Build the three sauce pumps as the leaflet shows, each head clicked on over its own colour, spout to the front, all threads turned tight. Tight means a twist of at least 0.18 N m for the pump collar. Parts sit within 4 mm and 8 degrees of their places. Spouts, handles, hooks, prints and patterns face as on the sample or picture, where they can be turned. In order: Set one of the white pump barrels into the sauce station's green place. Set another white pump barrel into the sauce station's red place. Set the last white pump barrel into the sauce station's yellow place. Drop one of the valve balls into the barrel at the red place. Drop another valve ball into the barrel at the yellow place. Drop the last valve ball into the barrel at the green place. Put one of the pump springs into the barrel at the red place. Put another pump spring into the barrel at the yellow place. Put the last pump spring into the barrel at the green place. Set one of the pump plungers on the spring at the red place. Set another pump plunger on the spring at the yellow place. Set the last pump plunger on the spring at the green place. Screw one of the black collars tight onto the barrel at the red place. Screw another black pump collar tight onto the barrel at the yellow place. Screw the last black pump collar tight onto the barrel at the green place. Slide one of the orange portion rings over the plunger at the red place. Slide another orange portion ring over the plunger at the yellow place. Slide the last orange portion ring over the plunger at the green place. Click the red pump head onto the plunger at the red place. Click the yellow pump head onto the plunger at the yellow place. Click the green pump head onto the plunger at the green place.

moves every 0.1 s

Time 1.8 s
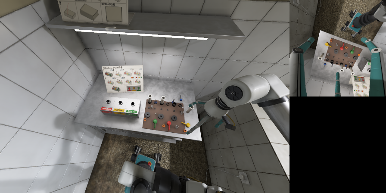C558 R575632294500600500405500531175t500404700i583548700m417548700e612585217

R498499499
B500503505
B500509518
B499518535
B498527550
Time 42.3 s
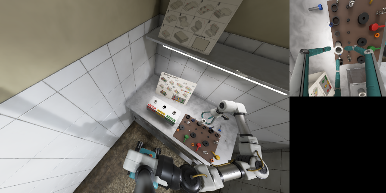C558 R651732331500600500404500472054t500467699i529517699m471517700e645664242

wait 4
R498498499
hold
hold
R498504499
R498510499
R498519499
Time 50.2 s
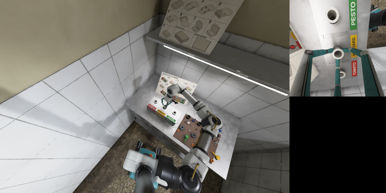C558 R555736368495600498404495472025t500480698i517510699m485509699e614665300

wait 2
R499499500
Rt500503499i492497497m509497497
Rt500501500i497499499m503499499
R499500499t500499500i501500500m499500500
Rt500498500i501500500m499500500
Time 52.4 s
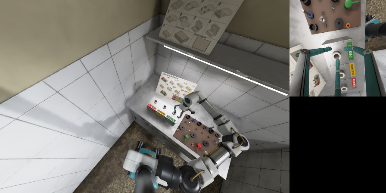C558 R586728341496600499403496478049t500469700i527516699m473516699e637662271

R546514458500502498500e523500442
R545517458500503498500e519499443
R544521459
R544524461499503499500
R542529463500503499500
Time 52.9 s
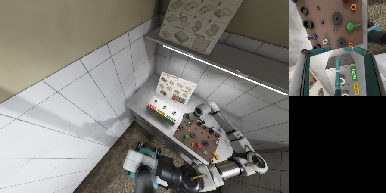C558 R607738324498600500402498482049t500469700i527516699m473516699e645662246

R539533464500503498500
R533539469
R526541476500502499500
R516537485500502499500
R508528492
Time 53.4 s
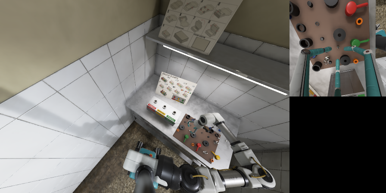C558 R620755313500600500401500485049t500469700i527516699m473516699e646664231

R502516496
R499506499
hold
R498499500
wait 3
R499501499t500506500i496497500m504498500
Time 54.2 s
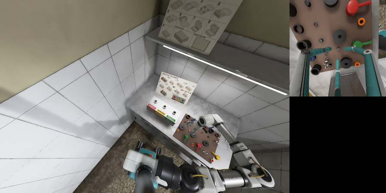C558 R620758313500600500401500485049t500469700i527516699m473516699e646665231

R499504499t500511500i491495500m509495500
R498506499t500503499i496498499m504498499
R498506499t500507498i490495498m510494498
R498506499t500502500i498499500m502499500
R499505498t500502500
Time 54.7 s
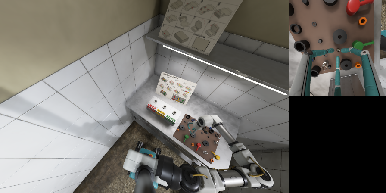C558 R620761313500600500401500485027t500479699i517510698m483510698e646666231

R499505498t500505499i495497499m505497499
R499506499t500500501i500500501m500500501
R499506499t500503500i495497499m505497499
R498506499t500498501i503502501m497502501
R498506499i502501501m498501501
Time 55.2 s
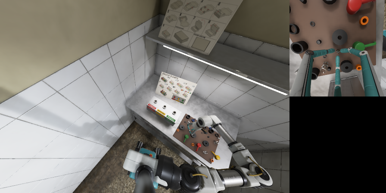C558 R620764312500600500401500485023t500481699i515509699m485509699e646667231

R499506499
R499506500
R499506500
R498506500
R498505499
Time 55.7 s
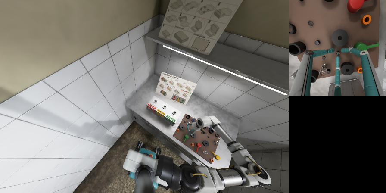C558 R620767313500600500401500485027t500480699i517510700m482510700e646668232

R498503499
hold
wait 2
Rt500502501i497498500m503498500
Rt500504501i495497500m505497500
R499499500t500505500
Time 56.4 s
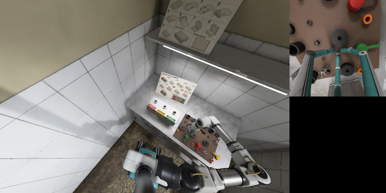C558 R620768312500600500401500485020t500483700i514508700m486508700e646668232

Rt500506500i495497500m505497500
Rt500506500i495497500m505497500
Rt500505500i495497500m505497500
Rt500503499i497498499m503498499
Rt500506497i491495496m509495496
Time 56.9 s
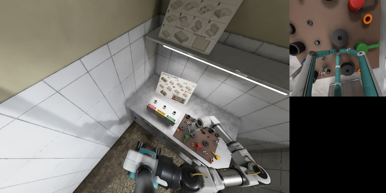C558 R620768313500600500401500485013t500488700i511507700m489506700e646668232

R499499499t500509496i488493494m512493494
R498492499m511494495
R497483500i489494496
R493470504i490494496
R488459508e501490503
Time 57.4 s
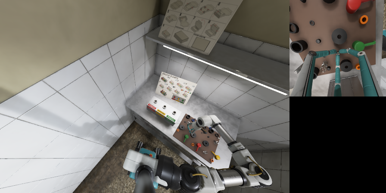C558 R619762313500600500401500485011t500488699i511506699m489506699e646667232

R479452516e500489515
R470450523
R463453530
R458458534
R455463536
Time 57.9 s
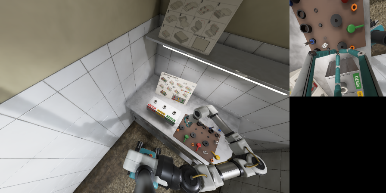C558 R605742325500600500401500485011t500488699i511506699m490506699e645664244

R453467537
R452471538e486495552
R450474539e482493554
R450476539
R449478540
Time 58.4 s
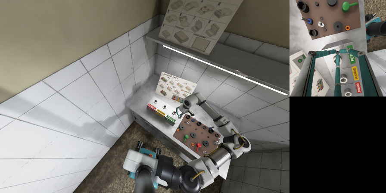C558 R584730342500600500401500485011t500488699i511506699m490506699e638662269

R449481540
R448483541
R448485541501500500500
R447487542
R447490541
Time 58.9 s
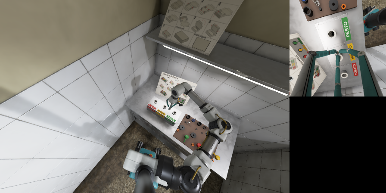C558 R561723361500600499401500485011t500488699i511506699m490506699e622660293

R447492542
R447495542
R448498541
R450505539
R455511535
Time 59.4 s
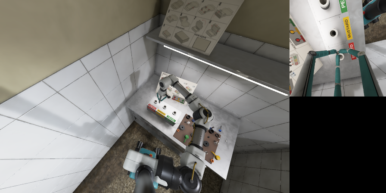C558 R539723379500600499401500485011t500488699i511506699m490506699e599658311

R466516526
R479517515
R491512506
hold
R499500500
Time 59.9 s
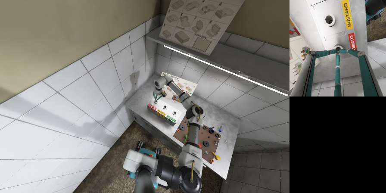C558 R533729384500600500401500485011t500488699i511506699m490506699e589661316

hold
hold
R498506499
R497512498
R497516498
R498514499
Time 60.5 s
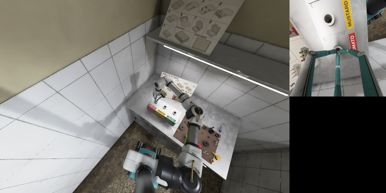C558 R532732384500600500401500485011t500488699i511506699m490506699e589662316

R498509499
hold
hold
Rt500507498i489494496
hold
hold
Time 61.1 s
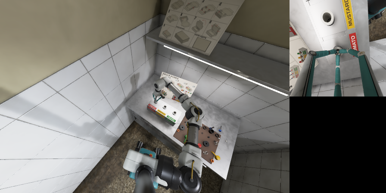C558 R532735384500600500401500485011t500488699i511506699m490506699e589664316

hold
hold
R499499499
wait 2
Rt500504499i494497498m506497498
R499498499t500499500i500500501m500500501
Ri501500500m499500500
R499496499t500498500i501501500m499501500
R499492499t500498500i502501499m498501499
